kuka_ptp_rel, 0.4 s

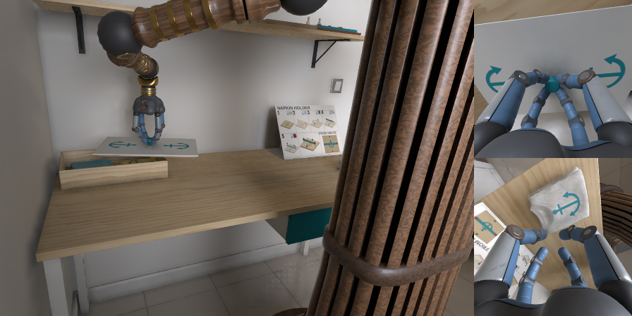R joints 95 84 -103 122 85 -78 -83, 465 -488 259, 0 14 -99, -35 93 13, 41, tips 0 -30 179, 30 0 179, 0 30 179, -29 0 179. L joints 63 74 -100 83 75 -79 -42, 704 482 156, 0 0 -100, -42 91 0, 23, tips 0 22 178, 24 0 179, 0 -20 179, -19 0 178. Torso joints 505. Base. Camera -528 668 498, 85 -41 -32, -41 -91 7

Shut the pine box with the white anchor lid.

R: PTP_REL {A1 -0.02, A2 -0.05, A3 -0.07, A4 -0.05, A5 -0.07, A6 0.04, A7 -0.02}
R: GRIP(40.9)
L: PTP_REL {A1 -0.49, A2 0.05, A3 1.31, A4 -7.93, A5 1.46, A6 0.72, A7 1.27}
L: GRIP(8.5)
L: SET_thumb({thumb_x 1.0, thumb_y -0.2, thumb_z -0.2})
L: SET_index({index_x -1.0, index_y 0.2, index_z -1.0})
